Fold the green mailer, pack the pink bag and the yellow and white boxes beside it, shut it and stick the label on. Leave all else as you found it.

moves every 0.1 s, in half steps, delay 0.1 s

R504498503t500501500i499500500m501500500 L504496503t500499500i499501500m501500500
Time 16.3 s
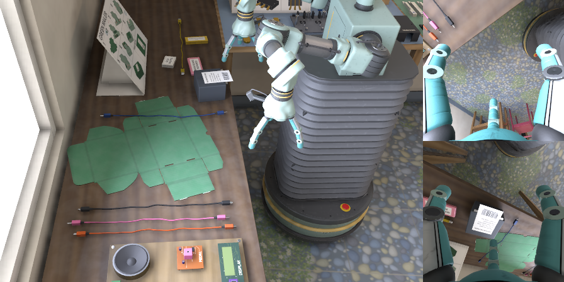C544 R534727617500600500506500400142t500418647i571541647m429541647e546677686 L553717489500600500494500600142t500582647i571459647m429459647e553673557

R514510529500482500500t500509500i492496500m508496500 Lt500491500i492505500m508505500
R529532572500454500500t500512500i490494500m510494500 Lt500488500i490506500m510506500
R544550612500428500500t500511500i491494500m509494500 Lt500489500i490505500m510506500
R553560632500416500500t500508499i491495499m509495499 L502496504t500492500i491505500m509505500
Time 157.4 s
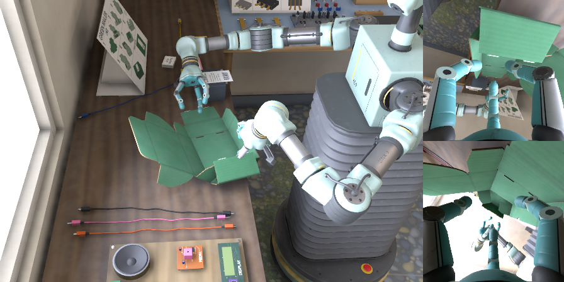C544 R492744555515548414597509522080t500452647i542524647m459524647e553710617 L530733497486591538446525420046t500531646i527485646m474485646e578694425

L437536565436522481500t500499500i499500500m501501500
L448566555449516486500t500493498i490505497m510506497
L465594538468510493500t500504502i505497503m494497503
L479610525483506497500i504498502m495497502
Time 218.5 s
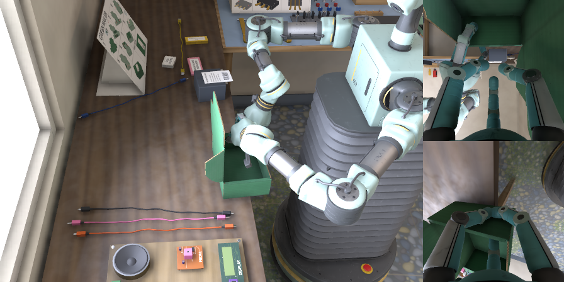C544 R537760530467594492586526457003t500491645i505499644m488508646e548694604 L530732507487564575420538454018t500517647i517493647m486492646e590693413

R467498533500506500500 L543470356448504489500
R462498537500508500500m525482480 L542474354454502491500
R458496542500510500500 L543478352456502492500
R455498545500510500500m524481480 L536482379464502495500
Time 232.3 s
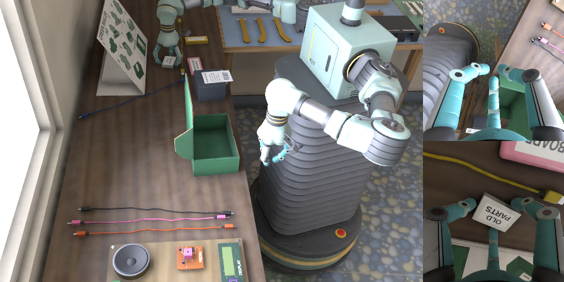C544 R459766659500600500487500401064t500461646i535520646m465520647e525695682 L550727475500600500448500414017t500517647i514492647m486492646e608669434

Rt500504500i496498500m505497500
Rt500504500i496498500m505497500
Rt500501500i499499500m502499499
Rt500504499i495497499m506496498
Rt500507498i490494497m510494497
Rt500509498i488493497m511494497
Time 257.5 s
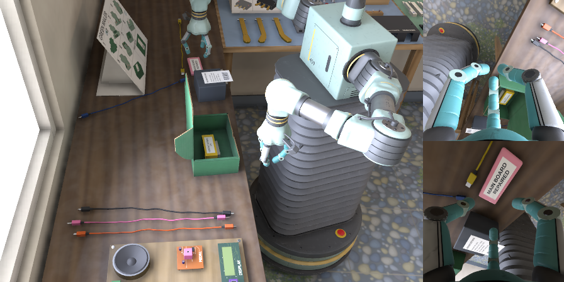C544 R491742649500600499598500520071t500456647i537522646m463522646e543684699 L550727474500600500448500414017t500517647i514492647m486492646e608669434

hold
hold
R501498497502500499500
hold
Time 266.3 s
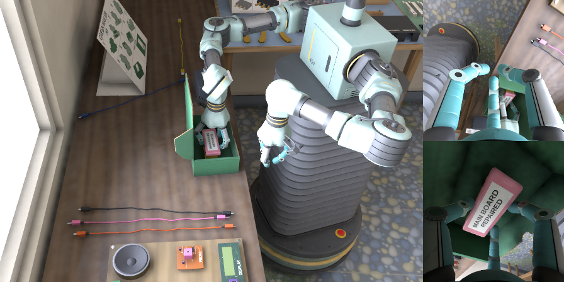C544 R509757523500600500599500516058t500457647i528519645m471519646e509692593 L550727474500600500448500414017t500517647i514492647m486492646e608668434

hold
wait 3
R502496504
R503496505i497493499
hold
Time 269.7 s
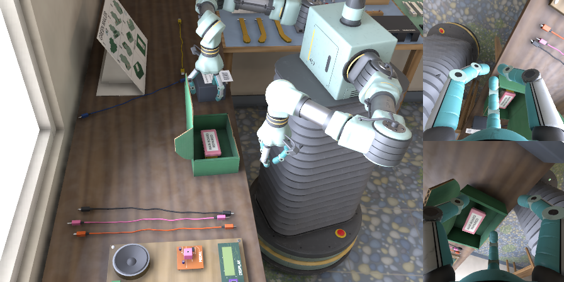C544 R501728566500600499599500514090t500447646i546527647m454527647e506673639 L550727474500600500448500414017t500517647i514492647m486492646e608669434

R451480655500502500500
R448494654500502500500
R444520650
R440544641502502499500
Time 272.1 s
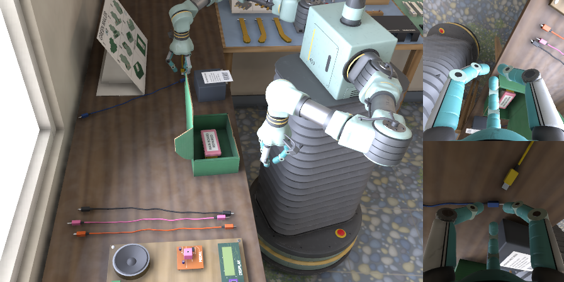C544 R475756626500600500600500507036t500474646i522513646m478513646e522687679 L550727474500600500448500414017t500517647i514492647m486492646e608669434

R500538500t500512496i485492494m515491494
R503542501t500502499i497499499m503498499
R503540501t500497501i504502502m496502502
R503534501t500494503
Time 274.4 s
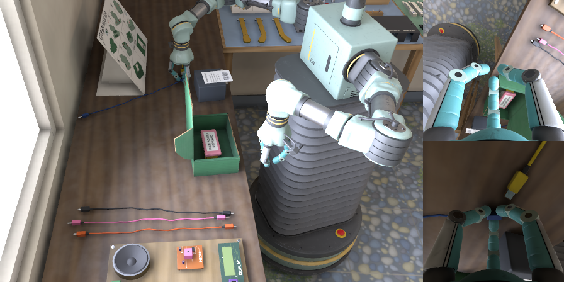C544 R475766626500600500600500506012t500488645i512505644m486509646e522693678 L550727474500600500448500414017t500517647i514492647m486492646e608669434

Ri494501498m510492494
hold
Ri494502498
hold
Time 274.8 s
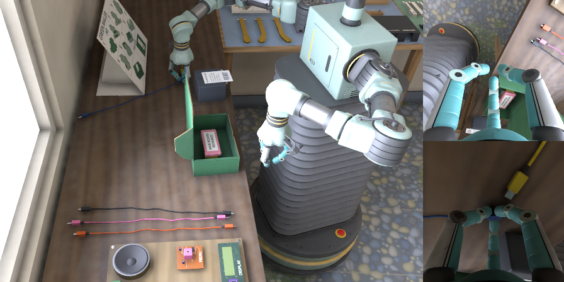C544 R475766626500600500600500506011t500488645i511504644m486509646e522693678 L550727474500600500448500414017t500517647i514492647m486492646e608669434

hold
hold
Ri494503499m510490494
hold
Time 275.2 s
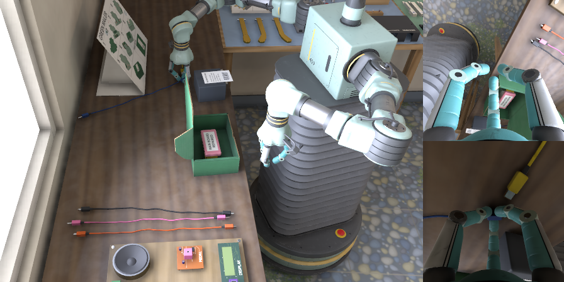C544 R475766626500600500600500506011t500488645i511505644m486509646e522693678 L550727474500600500448500414017t500517647i514492647m486492646e608669434

hold
R503494501
R503488501
R503478501
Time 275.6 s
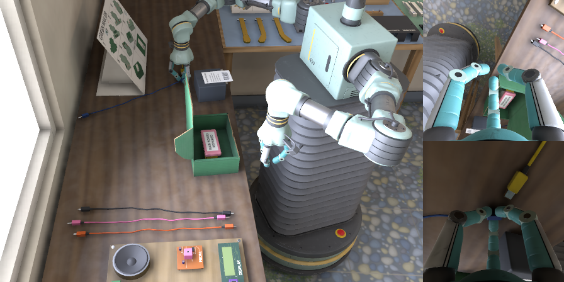C544 R475765626500600500600500506011t500488645i510506644m485509646e522692678 L550727474500600500448500414017t500517647i514492647m486492646e608669434

R500468500t500506497i494497496m512493494
R500458500
R502450499
R503454501i494500498
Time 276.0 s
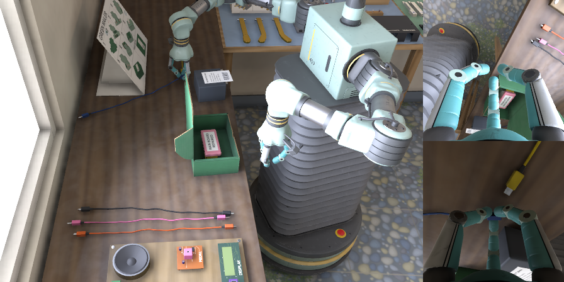C544 R475760626500600500600500506010t500489645i510503643m486509646e522690678 L550727474500600500448500414017t500517647i514492647m486492646e608669434

R503468501
hold
hold
Ri494502498m511491494
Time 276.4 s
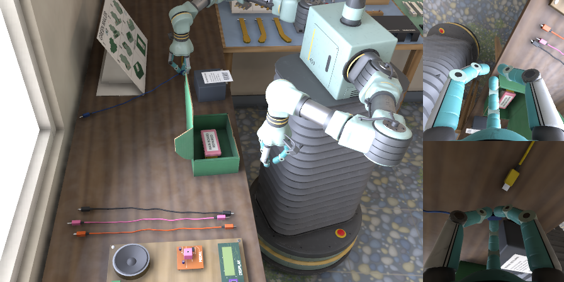C544 R475756626500600500600500506010t500489645i510503644m486509646e522688679 L550727474500600500448500414017t500517647i514492647m486492646e608669434

hold
hold
hold
R504498498
hold
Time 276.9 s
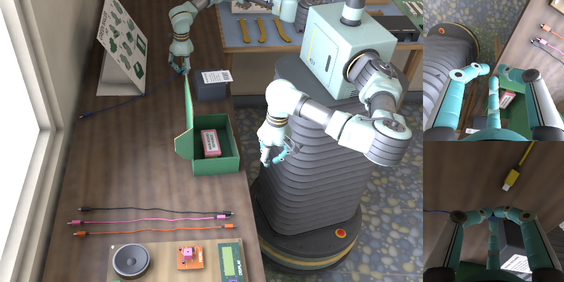C544 R475756626500600500600500506010t500489645i510504644m485509647e522688679 L550727474500600500448500414017t500517647i514492647m486492646e608669434

hold
Ri494503498m511491494
hold
hold
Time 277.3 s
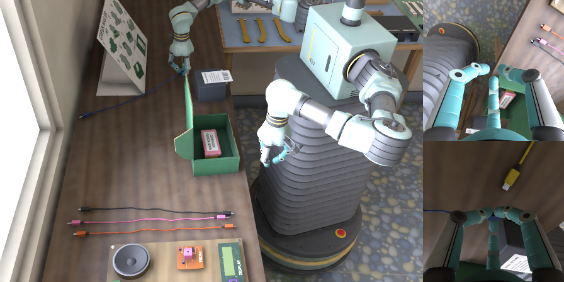C544 R475756626500600500600500506010t500489645i510504644m485509647e522688679 L550727474500600500448500414017t500517647i514492647m486492646e608669434

R507460490500502500500
R511428477500506500500
R519414447500512500500
R527428421500516500500
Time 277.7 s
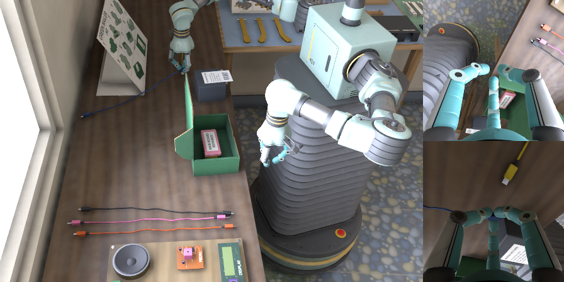C544 R477748623500600500600500503010t500489645i510504644m485509647e521684677 L550727474500600500448500414017t500517647i514492647m486492646e608669434

R533454396500518500500
R539474385500520500500
R546490381500520500500
R554498384500520500500i494504499m512490493
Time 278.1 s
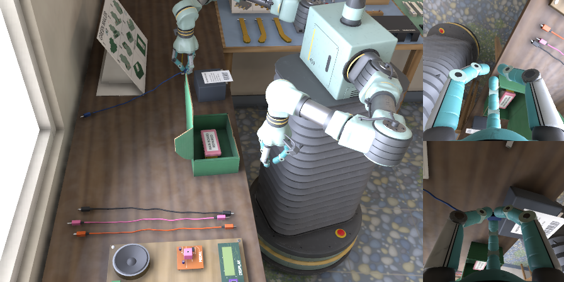C544 R482742604500600500600500492010t500489645i509504644m485509647e515682667 L550727474500600500448500414017t500517647i514492647m486492646e608669434

R561506394500518500500
R568514404500516500500i495498498m512493494
R573522415500514500500
R576526421499512498500
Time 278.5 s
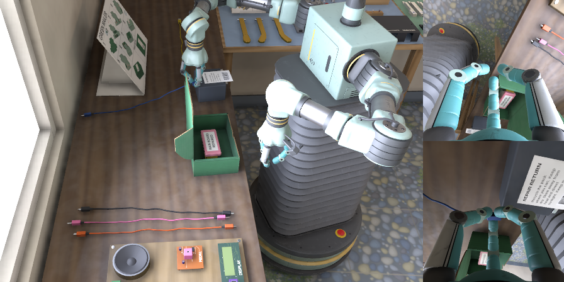C544 R493744587500600500598500482010t500489645i510504644m485509647e509685655 L550727474500600500448500414017t500517647i514492647m486492646e608669434

R577536433499512498500
R577546447498510501500
R573558464498508501500
R567564478498506501500
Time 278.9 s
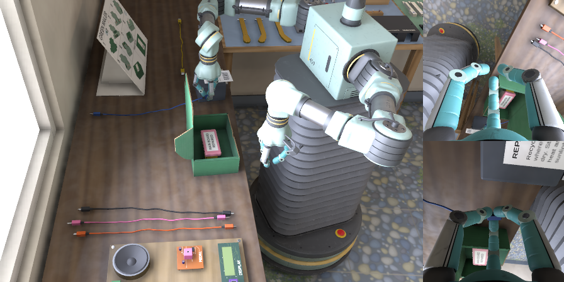C544 R505752576500600500597500476010t500489645i510503644m485509647e507692647 L550727473500600500448500414017t500517647i514492647m486492646e608669434

R556562487499506498500i494501497m511492494e500546480
R543558493e501540484
R529550495
R519542498
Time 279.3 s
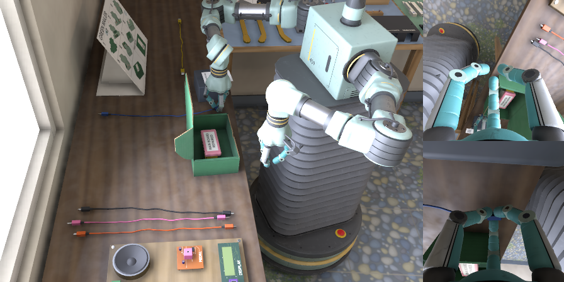C544 R513762574500600500596500474010t500489645i510503643m485509647e507699644 L550727474500600500448500414017t500517647i514492647m486492646e608669434

R511526499
hold
hold
hold
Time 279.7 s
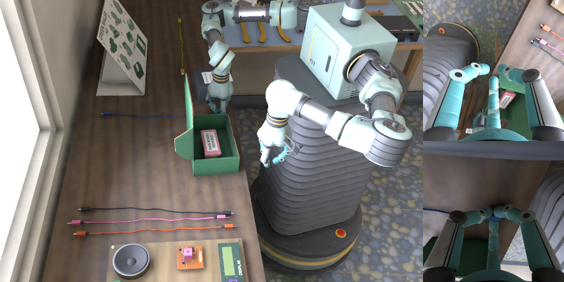C544 R514766574501600500597499474010t500489645i510503643m485509647e507702644 L550727474500600500448500414017t500517647i514492647m486492646e608669434

hold
Ri494502498m511491494
hold
R499498503
hold
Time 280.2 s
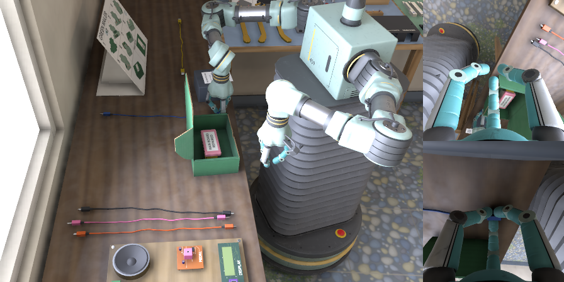C544 R514766574501600500597499474010t500489645i509504643m485509647e507702644 L550727474500600500448500414017t500517647i514492647m486492646e608669434

hold
hold
Rt500504498i496501498m508493495
Rt500501500i499500500m503498499
Rt500499500i501500500m499500500
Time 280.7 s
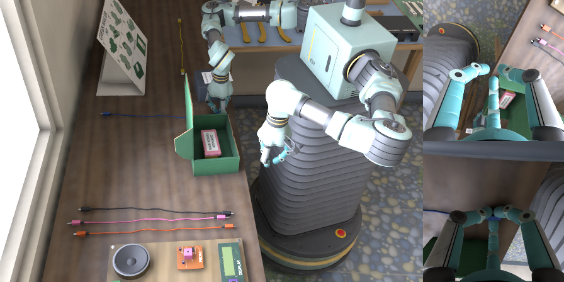C544 R514766574501600500597499474010t500489645i510504643m485509647e507701644 L550727474500600500448500414017t500517647i514492647m486492646e608669434

Rt500498500i502501500m498501500
Rt500497500i503502500m497501500
Rt500496500i504503500m497502500
Rt500489501i509507502m492504500
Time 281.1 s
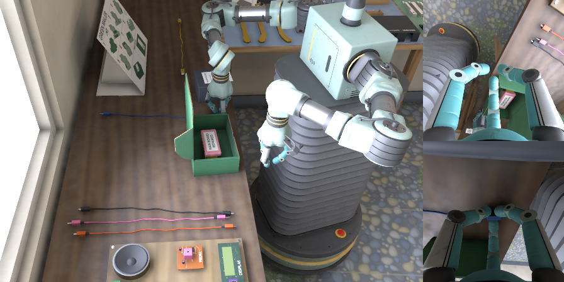C544 R514766574501600500597499474017t500485645i513505644m482510647e507701644 L550727474500600500448500414017t500517647i514492647m486492646e608669434

Rt500490501i508507502m492505499
Rt500492501i507505502m493504499
Ri504503502m498501500
R504496503m502499500
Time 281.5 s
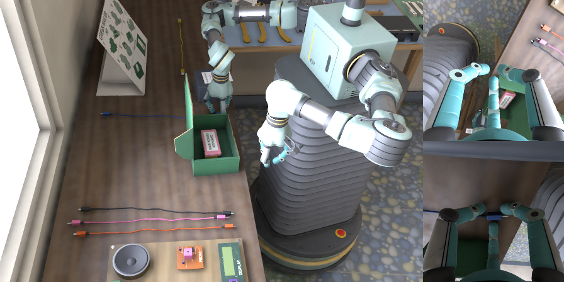C544 R514766574501600500597499474036t500475646i521512646m475515646e507702644 L550727474500600500448500414017t500517647i514492647m486492646e608669434

R504484503
R501466502i501501500m502499500
R501436502
R501410502
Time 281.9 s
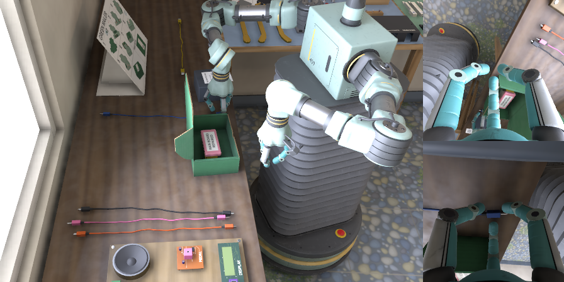C544 R514761574501600500597499474036t500475646i522513647m477513646e507699644 L550727474500600500448500414017t500517647i514492647m486492646e608669434

R501390502
R501380502
R503376501
R504382503
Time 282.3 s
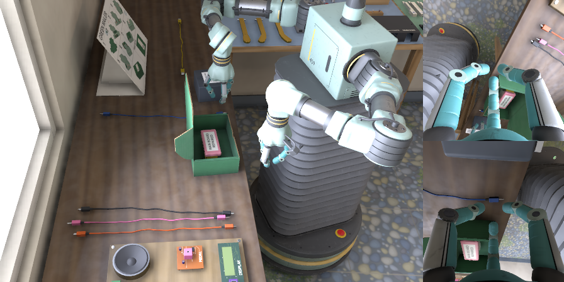C544 R514742574500600500597500474036t500475646i523513647m477513646e506687644 L550727474500600500448500414017t500517647i514492647m486492646e608669434

R504416503
hold
hold
hold
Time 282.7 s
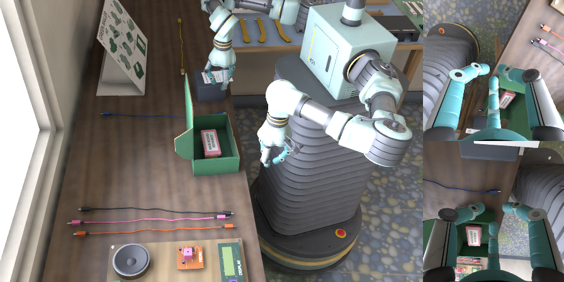C544 R514732574501600500597499474036t500475646i523513647m477513646e506680644 L550727474500600500448500414017t500517647i514492647m486492646e608669434

hold
B499504497
B498515489
B496530479
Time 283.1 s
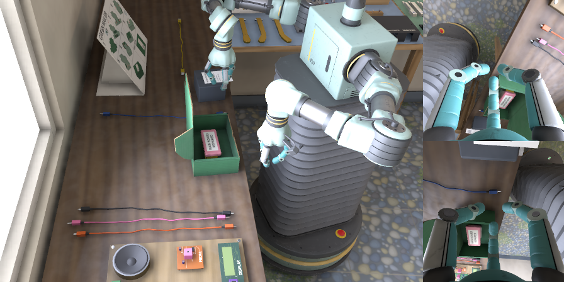C544 R515732574501600499596499473036t500475646i523513647m477513646e508680643 L549727473500600500447500415017t500517647i514492647m486492646e608669432

R506496493501500502500 B494543470
B493551464
B493553463
B494548466
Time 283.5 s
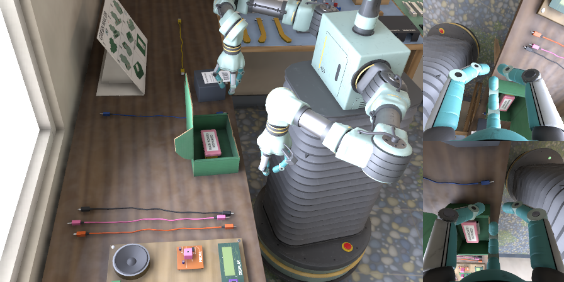C544 R525732565500600500593500464036t500475646i523513647m477513646e524680635 L549727461500600500439500421017t500517647i514492647m486492646e603669416

B495537473
B497522483
hold
hold
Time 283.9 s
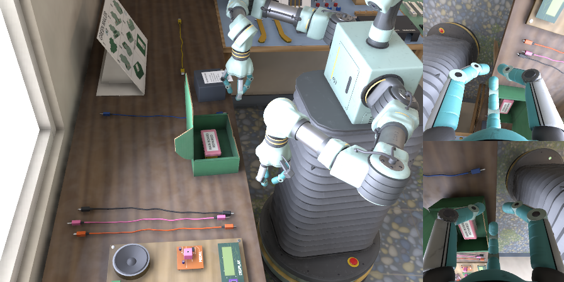C544 R529732561500600500591500458036t500475646i523513647m477513646e533680632 L547727455500600500435500424017t500517647i514492647m486492646e597668408

hold
hold
hold
hold
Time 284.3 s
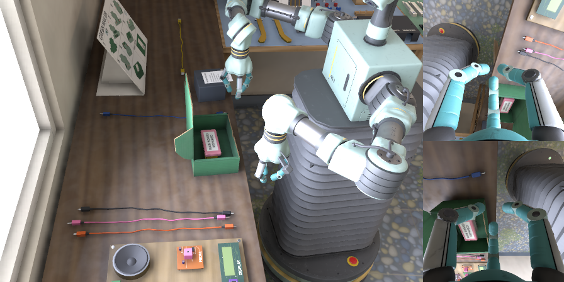C544 R528732562500600500591500458036t500475646i523513647m477513646e532680632 L547727457500600500435500424017t500517647i514492647m486492646e598669408

hold
hold
hold
R465482505490464507500t500493500i505503500m495503500 L466476494500536509500t500506500i505497500m494496500
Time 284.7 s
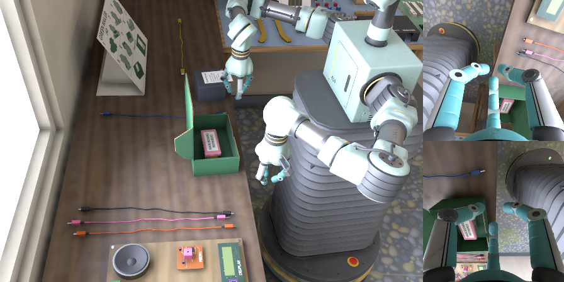C544 R528732561500600500591500458036t500475646i523513647m477513646e532680631 L547727456500600500435500424017t500517647i514492647m486492646e599669408

R427466503480430514500 L430456482502572519500t500513500i512493500m488493500
R394454505474402519500t500495500 L399438472503598525500i511494500
R385452509470394521500 L392434473504606527500
R385452509470394521500 L393436479504608527500m497498500
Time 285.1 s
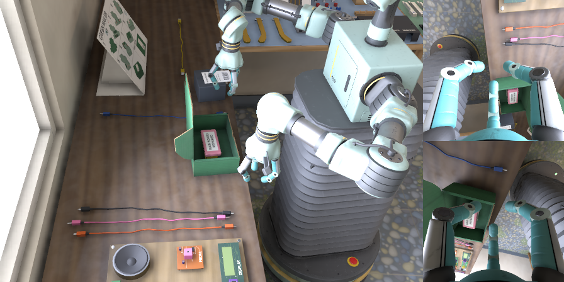C544 R514726561495599486600505504048t500468646i527516647m472516646e535677637 L533719453490599505408492462041t500529647i525486647m475486646e597665410

R387452509470394521500 L397442488502606528500
R392454506472400520500 L406456506502602528500
R397454506472404520500 L413468523501596526500
R403458505474410519500 L421478539502592523500
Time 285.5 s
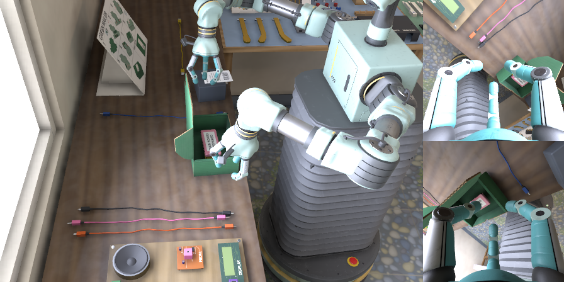C544 R495718562499594467580520556048t500468646i528516647m472516646e536676638 L516711453481597516404478520043t500530647i526485647m474485646e590663413

R410460505475414518500 L430484553502586523500
R414464505477420517500 L434492562503582521500
R437470503483438515500 L433494573504586522500
R465482501 L424496584503596525500
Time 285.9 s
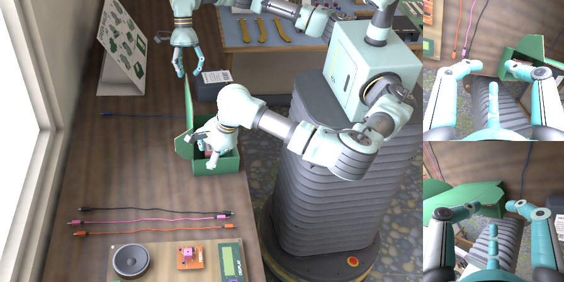C544 R480712563509590456545535582048t500468646i528516647m472516646e532673628 L503710463481594528429467562043t500530647i526485647m474485646e580664420

L418498594504604527500
L414498600505608529500
L419498595504602527500
L428498587503592525500
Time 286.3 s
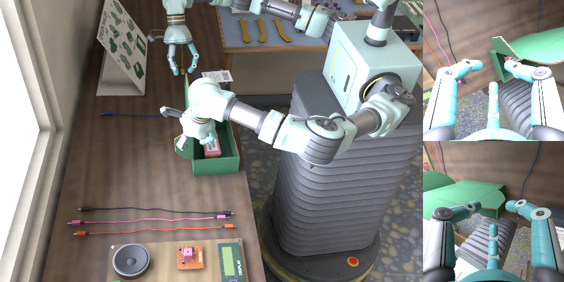C544 R478712563510589456539538584048t500468646i528516647m472516646e531672627 L489710479488591541482458589043t500530647i526485647m474485646e564666436

L438498575503580521500
L458498553503556516500
R504496500
hold
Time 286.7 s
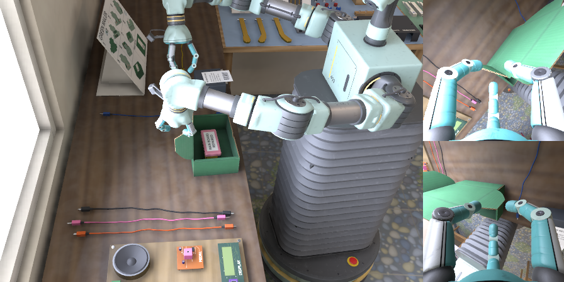C544 R478712563510589456539538584048t500468646i528516647m472516646e531672627 L480710490496589546519456588043t500530647i526485647m474485646e553666453

L504496500
hold
hold
hold
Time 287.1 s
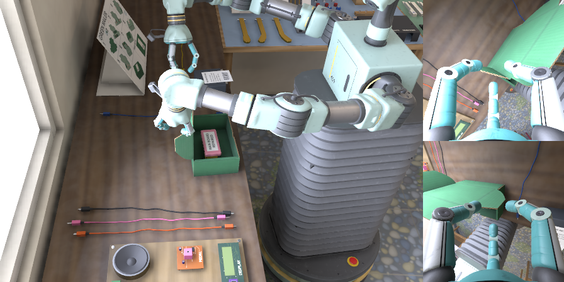C544 R478711563510589456539538584048t500468646i528516647m472516646e531672627 L480709490495589546520456587043t500530647i526485647m474485646e553666453

hold
R504500498 L506498499
hold
hold
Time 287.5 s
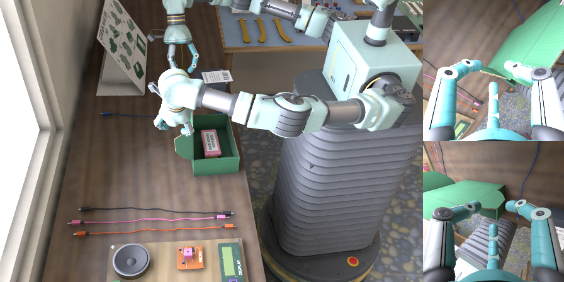C544 R478712563510589456539538584048t500468646i528516647m472516646e531672627 L480709490495589546520456588043t500530647i526485647m474485646e553666453

L507498501
hold
hold
hold
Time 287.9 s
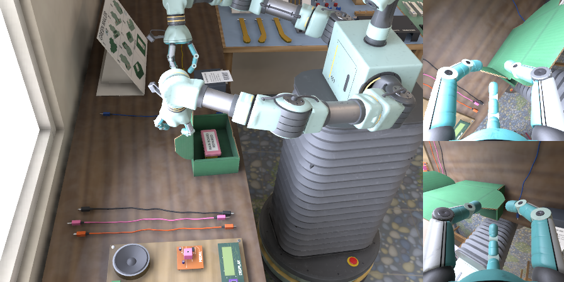C544 R478712563510589456539538584048t500468646i528516647m472516646e531672627 L480709490495589546520456588043t500530647i526485647m474485646e553666453

R510518489t500505500i496498500m504498500 L504524500500502500500t500494500i495503500m504502500
R517540479 L504548500500504500500
R519552474t500505500i496498500m504498500 L506568499t500494500i495503500m504502500
R515550475t500505500i496497500m504498500 L505568497t500494500i495503500m504502500
R513544476t500505500i496497500m504498500 L505558497t500494500i495503500m504502500
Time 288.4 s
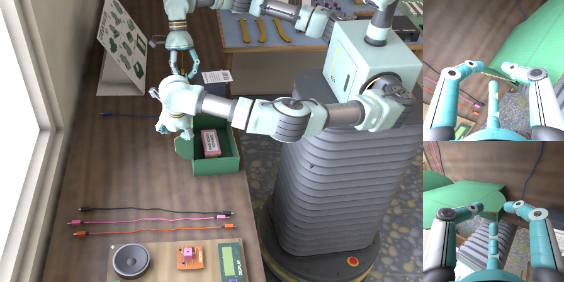C544 R480718559510589456539538584038t500474646i524514647m476514646e531677627 L480717490496589546522456587032t500523647i521488647m478487646e553672451

R512540479t500505500i496497500m504498500 L507544497t500494500i495503500m504502500
R510528484t500505500i495498500m504498500 L508524498t500494500i495503500m504503500
R509514491t500505500i495498500m504498500 L506510499t500494500i495503500m504503500
Rt500505500i495498500m504497500 L506500499t500494500i495503500m504503500
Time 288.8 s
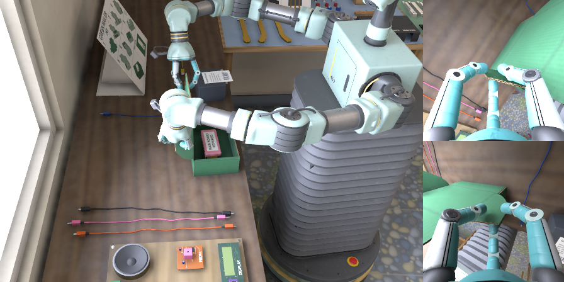C544 R481725556510589456539538584027t500480646i519511647m481512646e530681627 L481725489496589546522456587019t500515647i515491647m483490647e553675449

Rt500505500i496497500m504497500 Lt500494499i495503499m504502500
Rt500505500i496497500m504497500 L505498497t500494499i495503499m504502500
Rt500505500i495497500m504498500 L505498497t500494500i495503500m501500500
Rt500505500i495497500m504498500 Li495502500
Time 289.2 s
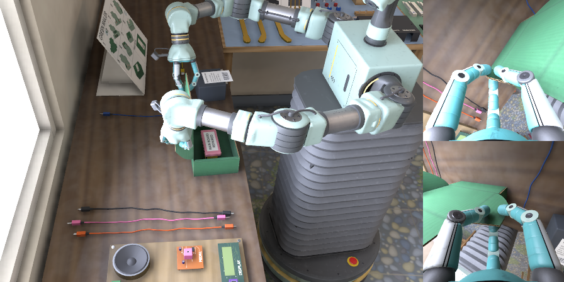C544 R482725556510589456539538584015t500486646i514508647m485509646e530681627 L481725489496589546522456587008t500508646i511495647m486492647e553675449

Rt500505500i495497500m504498500 L506498499t500497500i494503499
Rt500505500i495497500m504497500 L506498499t500497498i495502497m505503498
Rt500505500i495497500m504497500 Lt500492495i488506493m512507494
Rt500505500i495497500m500499500 Lt500486491i482510487m518511489
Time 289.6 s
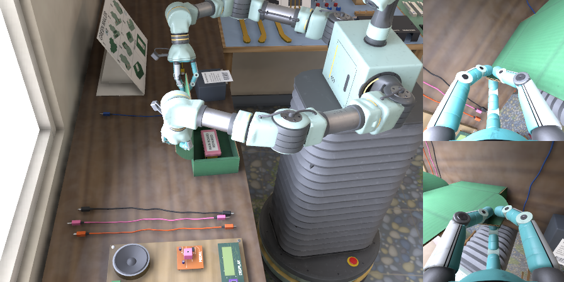C544 R482725556510589456539538584004t500492647i508505647m489506647e530681627 L481725489496589546522456587004t500505647i508496647m486492647e554675448

R504498500t500505497i493496495m507496496 L504498498t500485491i481511486m519511488
R507498501501506497500t500510493i486492490m514492491 L506496495499492498500t500489493i484510488m516510490
R507498501500510496500t500514490i482489485m519489487 L511496490501484493500t500491495i487508491m513508492
R510496502502514495500 L517496485502472486500m513508493
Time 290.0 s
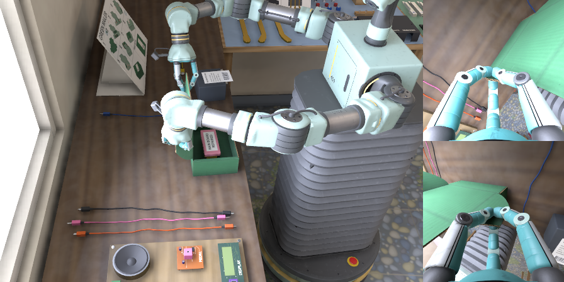C544 R482725556510589456540537584000t500493646i506503646m490506646e531681628 L482725488496589545520456588001t500504646i506496646m488492646e554675448

R510496502501514493500t500514492m518489488 L522496481502462481500m512508493
R512496501501516493500 L526496479502452477500
R511498499500518491500 L529496478503448474500t500490495i486509491m512509493
R511498499502518490500 L534496482503444474500t500489494i485509490m513509492
